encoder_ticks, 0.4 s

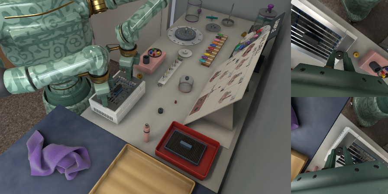R joints 101 0 -84 82 -134 117 148, 495 69 92, 0 0 -100, -97 26 0, 24. L joints 131 54 -120 130 -108 88 -90, 419 225 90, -1 -1 -100, -71 70 0, 23. Torso joints 199. Base. Camera 1036 -89 725, -56 36 -75, 54 84 1
3198,2043,1088,2977,523,3380,3727,24,3541,2662,686,3524,815,3053,1026,23,199,0,0,2048

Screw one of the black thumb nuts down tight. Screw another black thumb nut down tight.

3197,2042,1088,2978,522,3380,3729,41,3542,2659,686,3526,810,3053,1033,40,199,0,0,2048
